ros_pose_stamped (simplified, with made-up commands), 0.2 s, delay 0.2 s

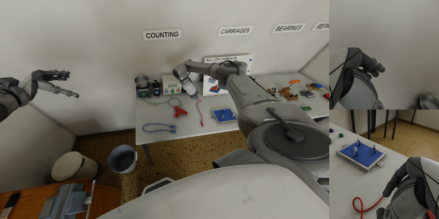R 608 -470 86, 10 -43 -90, -100 -4 -8, 11, tips 17 31 122, 18 70 123, 7 47 80, -11 43 71. L 617 198 388, 36 -69 -63, -93 -27 -24, 104, tips 9 10 133, 25 -112 135, 7 -113 135, -11 -113 131. Base. Camera 127 -28 677, 58 -23 -78, -37 -93 0
right_pose: {position: {x: 0.6078, y: -0.4699, z: 0.0860}, orientation: {x: 0.697, y: -0.680, z: 0.191, w: 0.125}}
right_gripper: {position: 0.0107}
right_thumb: {thumb_x: 0.0166, thumb_y: 0.0314, thumb_z: 0.1218}
right_index: {index_x: 0.0183, index_y: 0.0699, index_z: 0.1233}
right_middle: {middle_x: 0.0067, middle_y: 0.0466, middle_z: 0.0799}
right_ring: {ring_x: -0.0109, ring_y: 0.0431, ring_z: 0.0709}
left_pose: {position: {x: 0.6170, y: 0.1983, z: 0.3878}, orientation: {x: 0.689, y: -0.583, z: 0.399, w: 0.163}}
left_gripper: {position: 0.1037}
left_thumb: {thumb_x: 0.0088, thumb_y: 0.0099, thumb_z: 0.1331}
left_index: {index_x: 0.0249, index_y: -0.1125, index_z: 0.1348}
left_middle: {middle_x: 0.0065, middle_y: -0.1125, middle_z: 0.1353}
left_ring: {ring_x: -0.0114, ring_y: -0.1132, ring_z: 0.1313}
base: {forward: 0.0000, left: 0.0000, turn_left: 0.000}

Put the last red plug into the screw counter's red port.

right_pose: {position: {x: 0.5826, y: -0.4656, z: 0.0855}, orientation: {x: 0.587, y: -0.777, z: 0.165, w: 0.160}}
right_thumb: {thumb_x: 0.0167, thumb_y: 0.0316, thumb_z: 0.1221}
right_index: {index_x: 0.0182, index_y: 0.0696, index_z: 0.1233}
right_middle: {middle_x: 0.0067, middle_y: 0.0468, middle_z: 0.0801}
right_ring: {ring_x: -0.0109, ring_y: 0.0431, ring_z: 0.0710}
left_pose: {position: {x: 0.6169, y: 0.1982, z: 0.3878}, orientation: {x: 0.689, y: -0.583, z: 0.400, w: 0.163}}
base: {forward: 0.0002, left: -0.0001, turn_left: 0.000}
